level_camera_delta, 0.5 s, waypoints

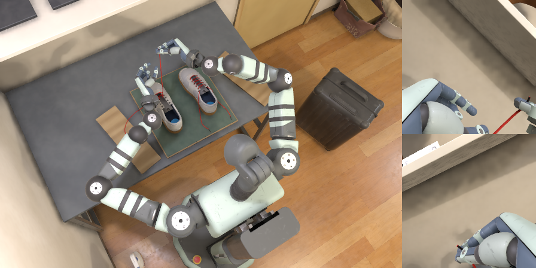R -84 1050 697, -96 26 -12, -12 0 99, 0, tips 11 38 105, 14 44 106, 5 38 54, -8 36 49. L -110 1108 666, 45 -12 88, 89 0 -45, 9, tips 13 -24 104, 13 -55 105, 6 -37 62, -8 -34 55. Base. Camera 2260, 6 94 35, 100 -6 0

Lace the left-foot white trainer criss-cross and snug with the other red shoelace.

R499500500t502510497i501490497m500499500r500500500 L503499506500500500501t500500500i500500500m500500500r500500500
